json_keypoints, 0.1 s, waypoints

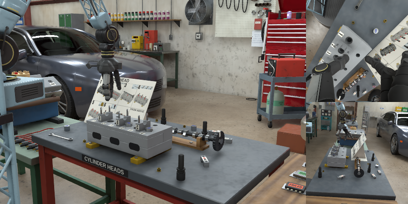R 503 -207 229, 0 -1 -100, 94 35 -1, 46, tips 0 -35 176, 30 124 157, 0 34 178, -30 124 157. Camera -808 -1011 524, 89 39 -21, 40 -92 0
{"arm": {"points": [502.9, -205.8, 349.0, 471.7, -218.4, 229.2, 533.4, -195.1, 228.9], "thumb": [0.0, -35.4, 175.8], "index": [30.3, 124.2, 157.2], "middle": [0.0, 33.8, 178.4], "ring": [-30.3, 124.2, 157.2]}}

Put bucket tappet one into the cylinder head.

{"arm": {"points": [539.1, -149.7, 301.8, 511.8, -168.6, 181.7, 567.4, -131.6, 181.9], "thumb": [0.0, -35.6, 176.2], "index": [30.3, 124.5, 157.0], "middle": [0.0, 34.0, 178.5], "ring": [-30.3, 124.5, 157.0]}}
